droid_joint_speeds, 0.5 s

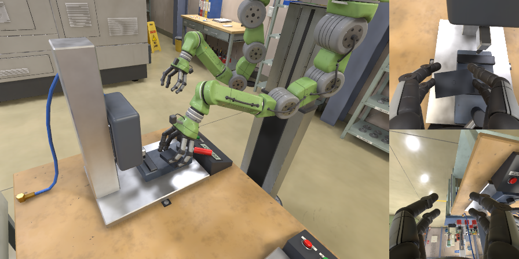R joints 37 -18 23 129 155 136 6, 420 -319 181, 56 10 -82, -18 98 0, 60, tips 18 -38 146, 18 38 147, -18 38 147, -18 -38 147. L joints -19 -7 55 60 141 88 -94, 635 61 124, 59 3 -81, 3 -100 -1, 50, tips 18 33 147, 18 -33 146, -18 -45 147, -18 45 147. Torso joints 789. Camera 919 556 638, -50 -65 -57, -82 56 8

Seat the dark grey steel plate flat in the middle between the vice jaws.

[0.00, -0.01, 0.00, 0.01, 0.00, 0.00, 0.00, 0.53, 0.000, 0.000, 0.000, 0.000, 0.000, 0.000, 0.000, 0.000, 0.000, 0.000, 0.000, 0.000, -0.09, 0.29, -0.15, -0.23, 0.20, -0.14, -0.18, 0.60, 0.000, 0.000, 0.000, 0.000, 0.000, 0.000, 0.000, 0.000, 0.000, 0.000, 0.000, 0.000, 0.000]
